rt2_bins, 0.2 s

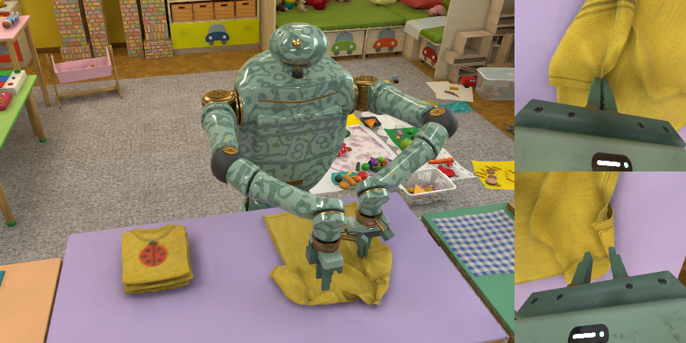R 654 -79 804, 0 0 -100, 100 0 0, 30. L 540 85 759, 0 0 -100, -4 -100 0, 3. Base. Camera 1423 -425 1683, -81 19 -55, 23 97 -1

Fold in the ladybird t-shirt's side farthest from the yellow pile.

0 128 128 128 128 128 128 185 128 129 134 128 128 128 255 128 128 128
